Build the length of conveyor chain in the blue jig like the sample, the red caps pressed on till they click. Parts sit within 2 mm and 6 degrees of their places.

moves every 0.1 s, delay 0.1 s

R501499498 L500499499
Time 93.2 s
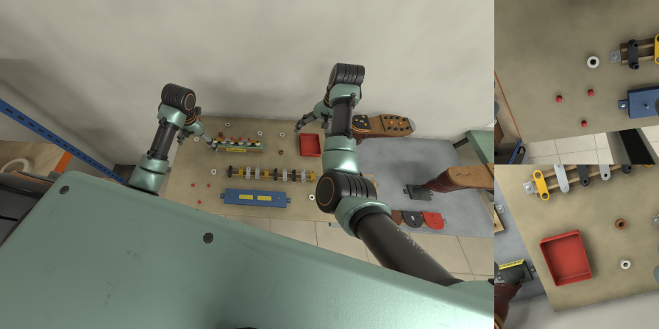C562 R571643360500600500405500530126t500425646i512574647m488574647e558601283 L456653353500600500595500470126t500575645i512426647m488426647e428622283

R503503495 L505502496502500499500
R507509491 L513507491506501496500
R513517485 L521511484510502493500
R518524479 L527512479513502491500
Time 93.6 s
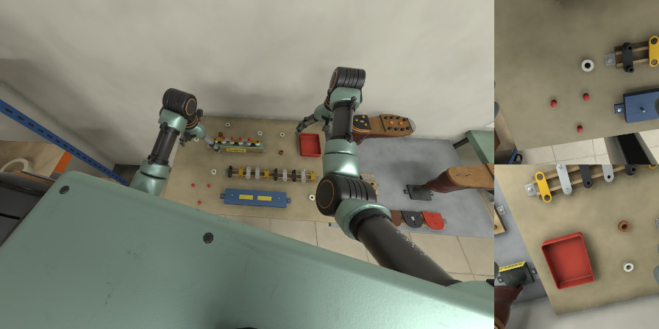C562 R573647357500600500405500530126t500425646i512574647m488574647e559604279 L460656350505600507595497468126t500575645i512426647m488426647e429624276

R521530475 L529508476514501490500
R523535474 L529504475515501489500
R522536475 L526498477515500489500
R521536477 L522493478515498489500
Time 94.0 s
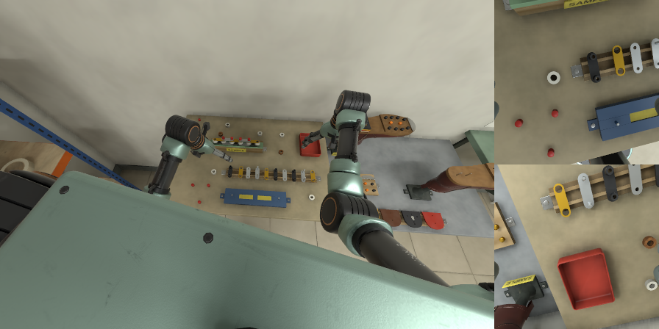C562 R581659349500600500405500530126t500425646i512574647m488574647e561610273 L470659343518595524594491466126t500575645i512426647m488426647e430627262

R520536478 L519487478515497489500
R518534479 L515482479514496489500
R514528483 L511480482513496490500
R510521487 L507480485511496492500
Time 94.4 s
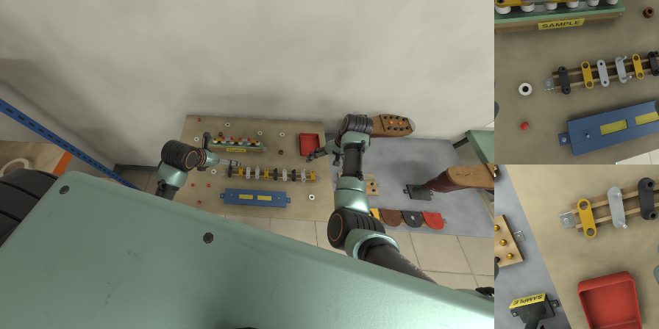C562 R588673340500600500405500530126t500425646i512574647m488574647e566616265 L478653336530585544593483468126t500575645i512426647m488426647e432625241

R506511492 L504485490508498495500
R502504497 L501493496
R500500500 L500499499501500499500
hold
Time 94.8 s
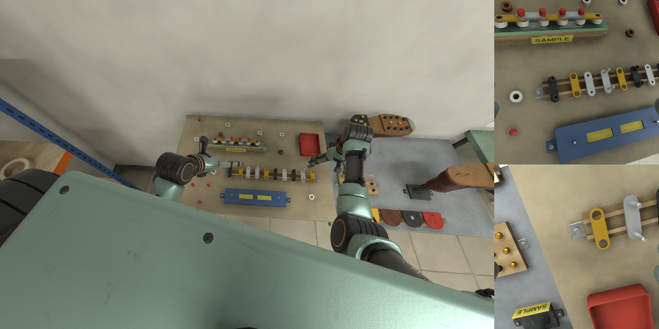C562 R590678338500600500405500530126t500425646i512574647m488574647e568618262 L479648333534578552593480468126t500575645i512426647m488426647e433622230

L499500499
hold
hold
R500498497
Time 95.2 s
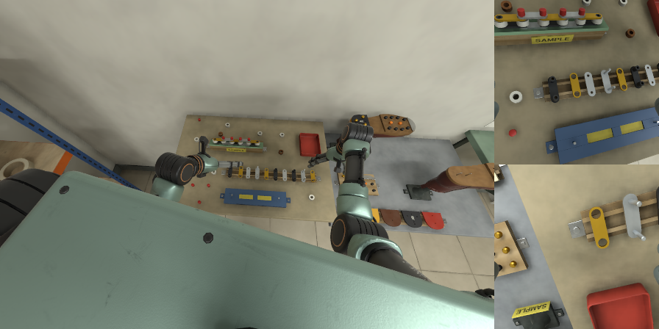C562 R590678338500600500405500530126t500425646i512574647m488574647e568618262 L479648333535578552593480468126t500575645i512426647m488426647e433622230

R500498497
R500498498
hold
hold
B500502503
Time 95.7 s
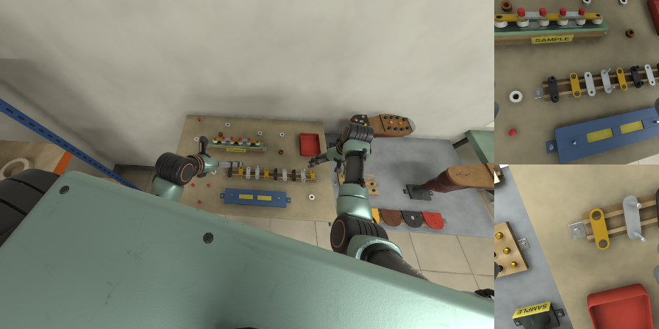C562 R590678338500600500405500530126t500425646i512574647m488574647e568618261 L479648333535578552593480468126t500575645i512426647m488426647e433622230

B498508513
B496516527
B493525542
B491533554
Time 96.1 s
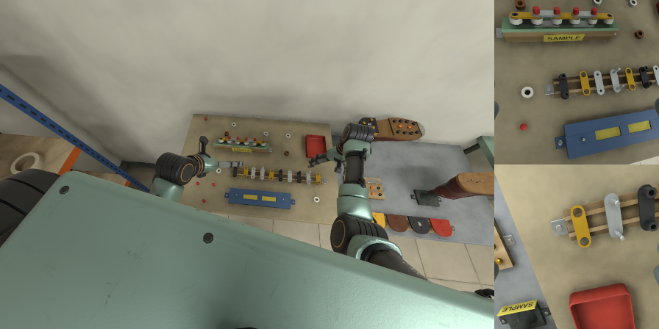C562 R589678338499600500405499530126t500425646i512574647m488574647e566618261 L478648333534578552593481469126t500575645i512426647m488426647e430622230

B488540564
B487544572
B486547576
B486547578
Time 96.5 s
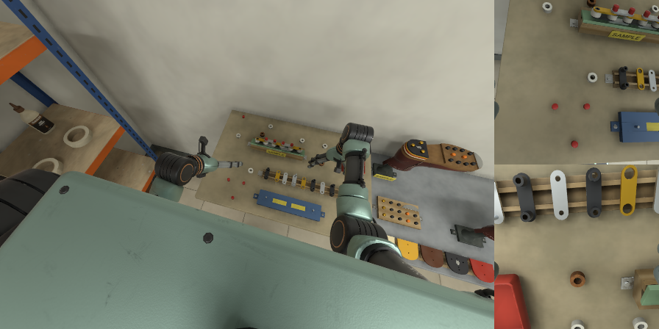C562 R590677337500600500405500530126t500425646i512574647m488574647e568618260 L479648332535578552593480468126t500575645i512426647m488426647e433622229

B485546577
B486543574
B488540567
B491533555
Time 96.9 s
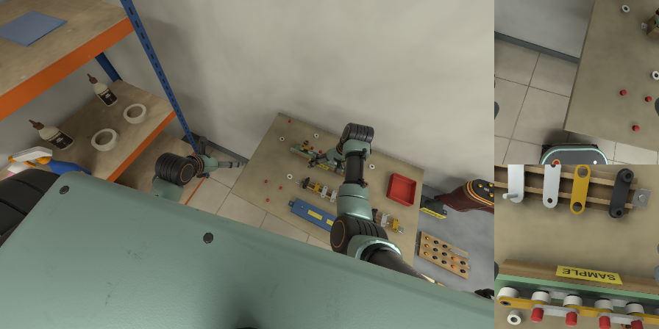C562 R591677337500600500405500530126t500425646i512574647m488574647e569618261 L480648332535578552593480468126t500575645i512426647m488426647e433622229

B493526544
B495518530
B498510516
hold
